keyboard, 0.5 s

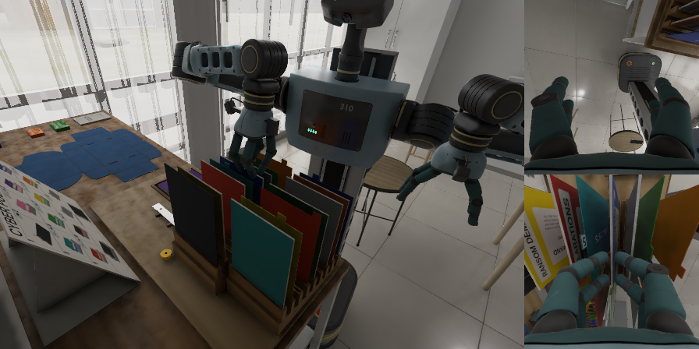R -9 314 508, -7 99 -8, 67 11 74, 7, tips 19 -12 131, 19 12 131, -19 12 131, -19 -12 131. L 384 342 445, 0 100 0, -85 0 53, 112, tips 19 66 131, 19 -66 131, -19 -66 131, -19 66 131. Base. Camera 576, 3 55 84, 100 -5 0

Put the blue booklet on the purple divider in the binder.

R> d1 f8 x1
